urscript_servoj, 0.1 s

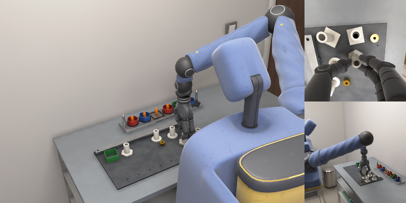R joints 118 28 -119 120 -65 14 -2, 643 -92 867, -1 0 -100, -100 -1 1, 15, tips 0 -19 176, 15 19 178, -15 18 178. Torso joints 561. Base. Camera -563 487 1822, 82 -29 -50, -36 -93 -6
servoj([2.0603, 0.4955, -2.0768, 2.1003, -1.1372, 0.2426, -0.0293])
rq_move(230)
set_thumb([0.000, -0.019, 0.176])
set_index([0.015, 0.019, 0.178])
set_middle([-0.015, 0.018, 0.178])
set_torso([0.561])
set_base([0.000, 0.000, 0.0000])

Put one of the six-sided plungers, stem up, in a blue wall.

servoj([2.0935, 0.5000, -2.0759, 2.0937, -1.1429, 0.2781, -0.0401])
rq_move(255)
set_thumb([0.000, -0.010, 0.173])
set_index([0.015, 0.011, 0.175])
set_middle([-0.015, 0.010, 0.175])
